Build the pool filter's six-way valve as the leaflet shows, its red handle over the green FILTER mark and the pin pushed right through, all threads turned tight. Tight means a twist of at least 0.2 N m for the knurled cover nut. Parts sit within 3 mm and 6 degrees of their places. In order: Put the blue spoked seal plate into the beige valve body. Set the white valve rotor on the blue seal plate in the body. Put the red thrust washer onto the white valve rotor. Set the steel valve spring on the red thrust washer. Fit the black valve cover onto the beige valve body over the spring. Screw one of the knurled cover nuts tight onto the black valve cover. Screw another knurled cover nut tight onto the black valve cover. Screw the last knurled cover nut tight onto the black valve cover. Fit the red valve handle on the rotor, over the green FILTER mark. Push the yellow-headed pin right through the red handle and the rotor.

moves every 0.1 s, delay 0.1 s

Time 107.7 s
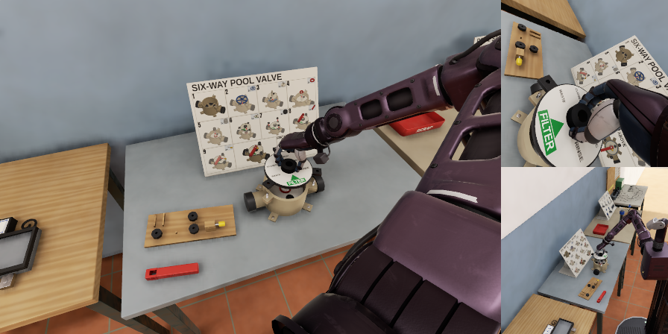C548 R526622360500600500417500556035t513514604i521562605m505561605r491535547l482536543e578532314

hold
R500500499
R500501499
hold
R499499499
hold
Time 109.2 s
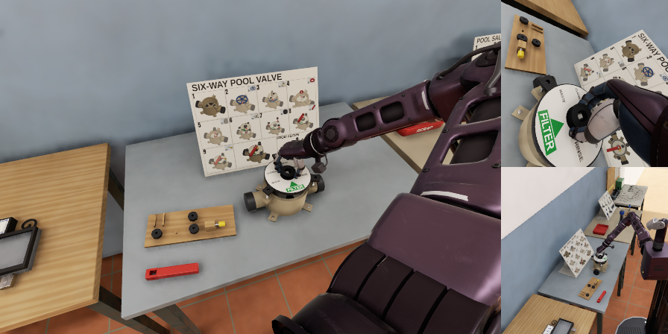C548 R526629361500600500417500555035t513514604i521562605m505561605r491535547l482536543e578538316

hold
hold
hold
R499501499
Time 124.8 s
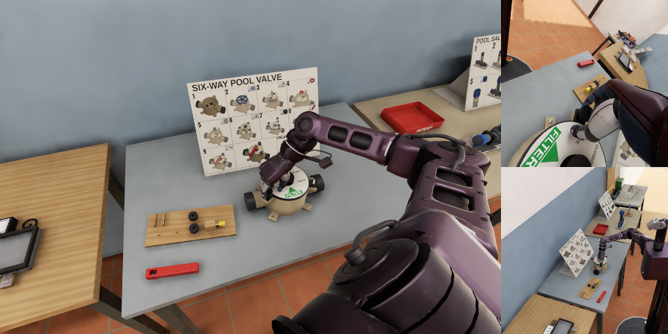C548 R515634348500600500411500454021t512518604i513567606m505537563r492534555l482533550e578576314

R488501514i500489498e487505508
R476501494i500488498e492500506
R477499480i500495499e499500501
R493498479i500501501
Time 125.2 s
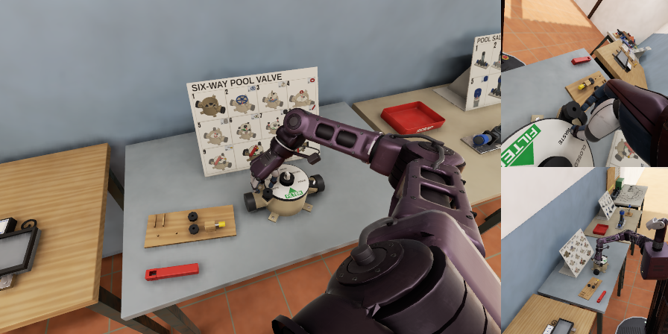C549 R508635349500600500411500454017t512518604i513558604m505537563r492534555l482533550e573579316

R506499481t501501500i500503501
R507500478t507504500
R512499486t511508500
R523499503t513513500
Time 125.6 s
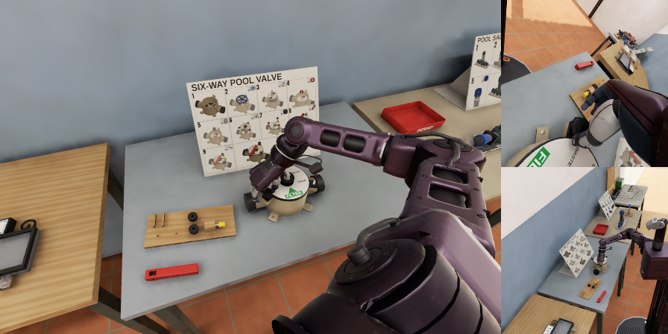C549 R510634342500600500411500454027t508509605i513560605m505537563r492534555l482533550e577575314

R521499517t506509499
R506500518t500501500
R494500518t497499500
R492500522
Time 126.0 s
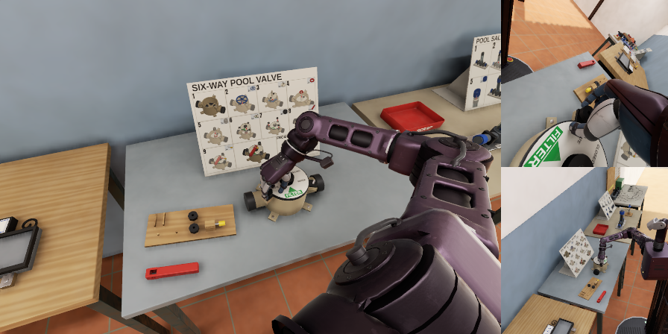C548 R516634348499600499412499453019t515520604i514567606m505537563r492534555l482533550e578574315

R487501514t498498500i499490499
R476501495i499488499
R477499481i500495499
R493498479i499500500
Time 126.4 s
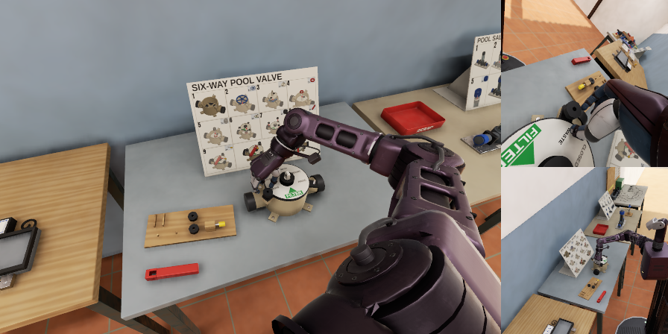C549 R510635350500600499411500454018t513518604i513560605m505537563r492534555l482533550e573579316

R505499480i500502500
R507500478t506505500
R512500486t509509500
R523499503t510513500
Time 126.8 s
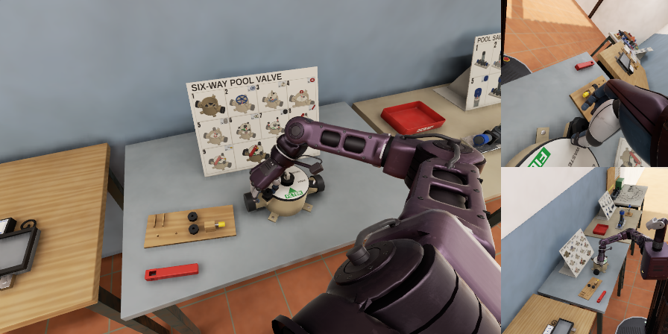C549 R510635342500600500411500454026t509510604i513560605m505537563r492534555l482533550e577576314

R521499517t504508500
R505500519t500501500
R494501518t498498500
R492500522
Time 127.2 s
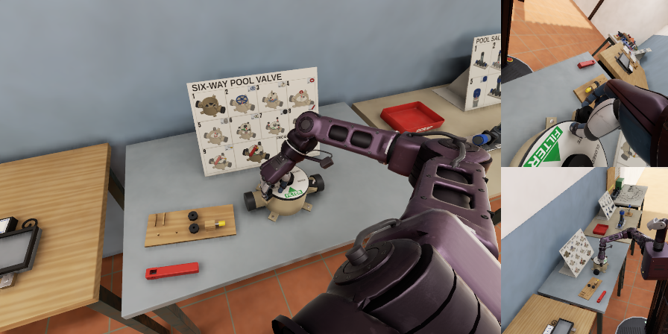C548 R516634348499600499412499453019t514520604i514567606m505537563r492534555l482533550e578574315

R487501514i499490500
R476501495i500489499
R477500480i500495500
R493498479i499500500
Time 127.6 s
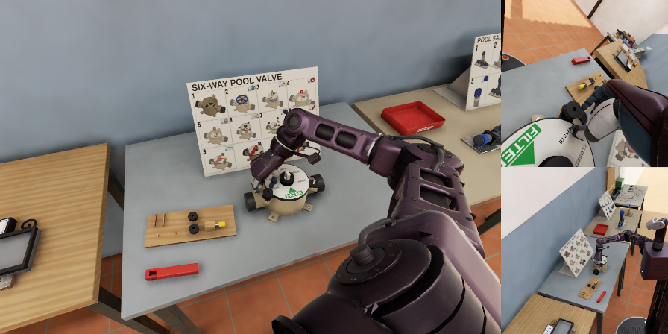C549 R510635350500600499411500454018t513518604i513560605m505537563r492534555l482533550e573580316

R505499480i500502500
R507499478t506505500
R512499486t509509500
R523499503t510513500
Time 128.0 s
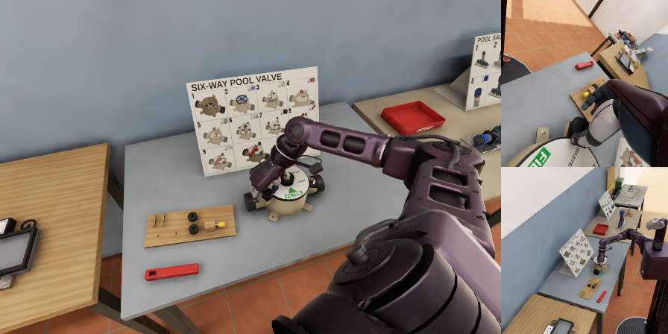C549 R510635342500600500411500454026t509510605i513560605m505537563r492534555l482533550e577576313

R521500516t504508500
R506500519t500501500
R493500518t498498500e486510508
R492500522i499496500
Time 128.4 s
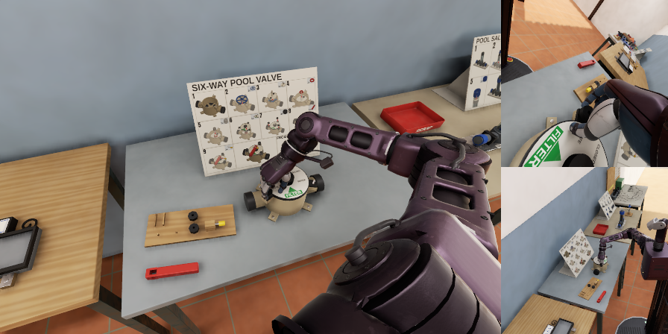C548 R516634348500600499412499453019t515520604i514567606m505537563r492534555l482533550e578575314

R487501514i499490500
R476501494i499488499
R477499481i499495499
R493498479i499500500
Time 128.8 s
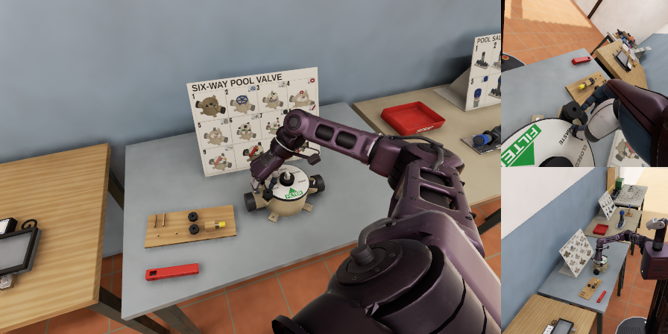C549 R508635349500600499411500454017t513518604i513559605m505537563r492534555l482533550e573579316

R505499480t500501500i500502500
R507500478t506505500
R512499485t509509500
R523499503t510513500i500501500
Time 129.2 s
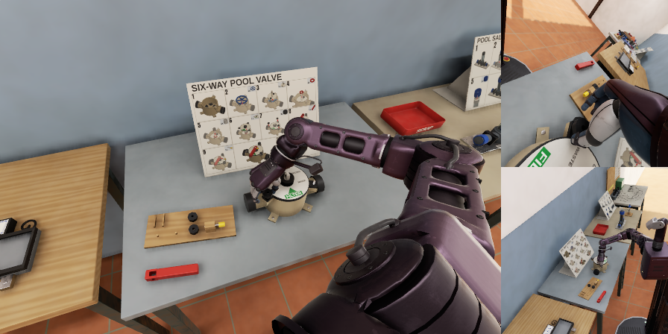C549 R510635342500600500411500454026t509510605i512560605m505537563r492534555l482533550e577576314

R521500517t504508499
R505500519t500501500
R493500518t498498500
R492500522i499495500
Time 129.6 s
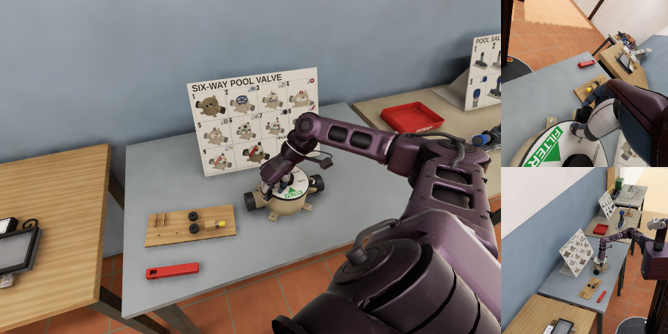C548 R516635348499600499412499453019t514520604i514567606m505537563r492534555l482533550e578575315

R488501513i499490499
R476501494i500489499
R477499481i500495499
R493498479i500500501
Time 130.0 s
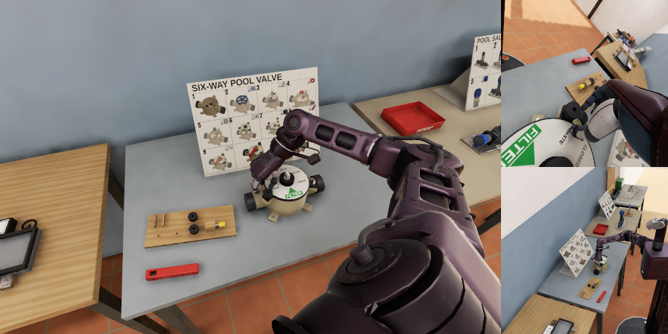C549 R510635350500600499411500454018t513518604i513560605m505537563r492534555l482533550e573580316

R505499480i500502500
R507500478t506505500i500502500
R504499480t510509501
R500499488t510514500
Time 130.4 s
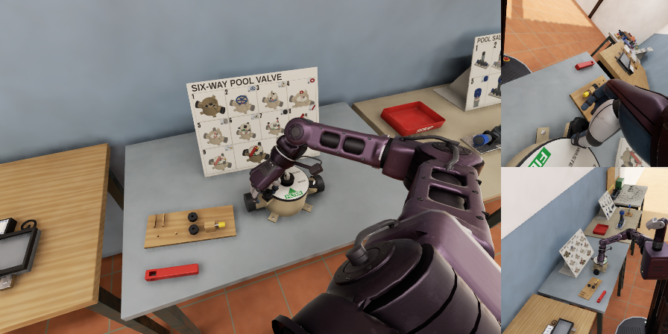C549 R510635342500600500411500454027t509509605i513560605m505537563r492534555l482533550e577576313

Rt506513499
Rt500503499
Rt498498500
hold
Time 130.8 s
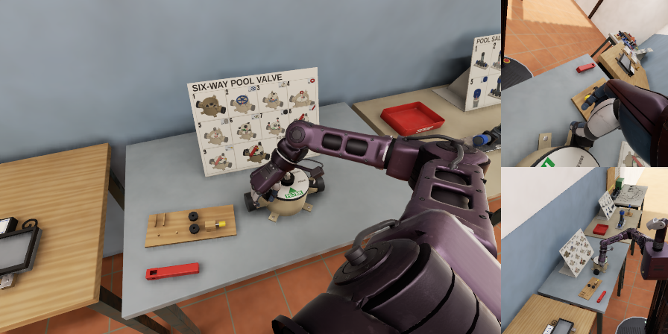C548 R510635341500600500411500454014t515522604i513561605m505537563r492534555l482533550e579575313

hold
R500500499
Rt499499500
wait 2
R515499509
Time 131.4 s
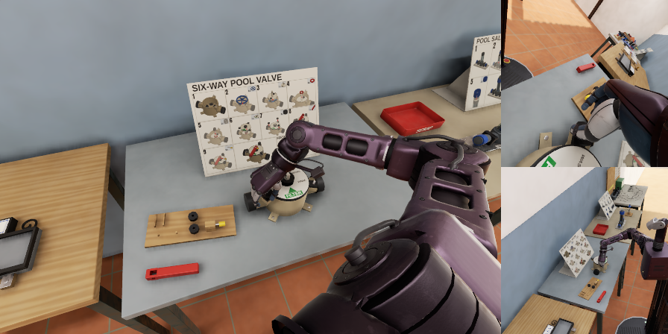C548 R510635341500600500411500454018t513518604i513561605m505537563r492534555l482533550e579575313

R526499519
R515500520
R497500517
R491500520i499497500
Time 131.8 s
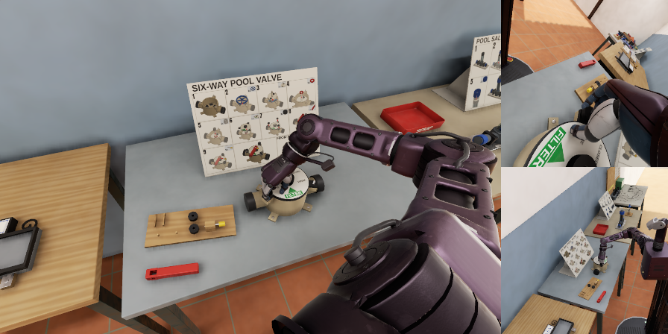C548 R517635346499600499411499453019t513518604i514563605m505537563r492534555l482533550e579575314

R490500521i499493500
R482501506i499488499
R474500486i500489499
R484498478i499497499
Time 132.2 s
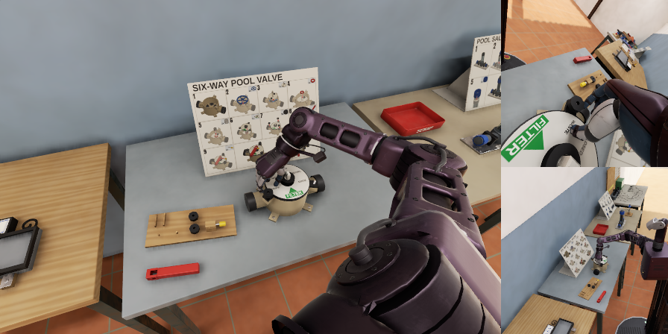C549 R512635351500600499411500454019t513518604i513562606m505537563r492534555l482533550e574580315

R500499479i500501500
R507500479e516485494
R508499480t509506500
R517499494t511511500
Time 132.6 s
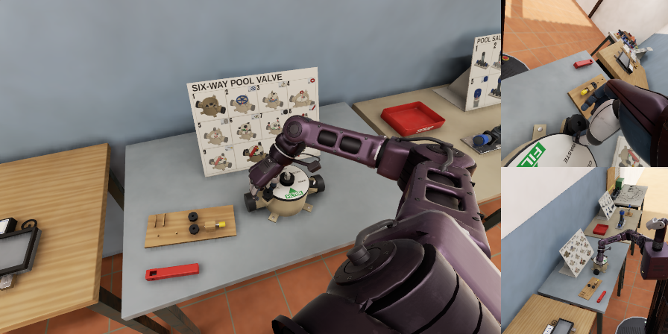C549 R509635344500600501411500454026t505510604i513559605m505537563r492534555l482533550e577577314

R525499512t508512499
R515500520t501503500
R497501518t498499500
R491500520
